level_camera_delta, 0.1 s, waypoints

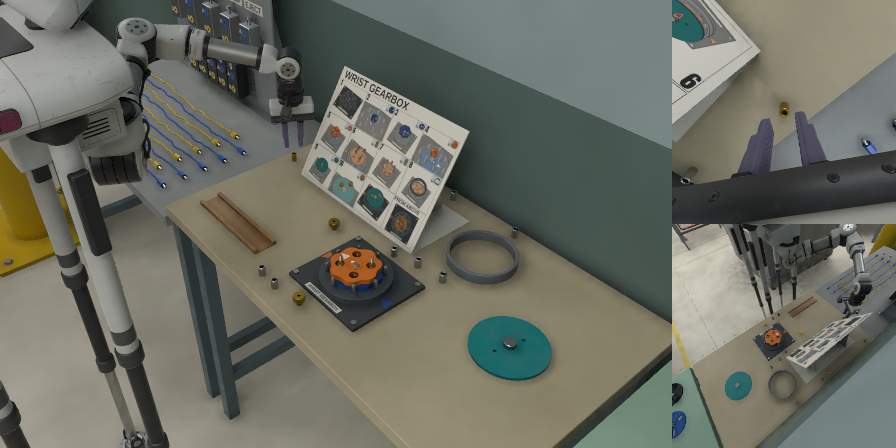R -128 938 1561, 0 100 0, -99 0 -15, 26. Base. Camera 998, -1 62 79, 100 2 0

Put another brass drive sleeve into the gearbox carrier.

R500522499500500500500 B500500500
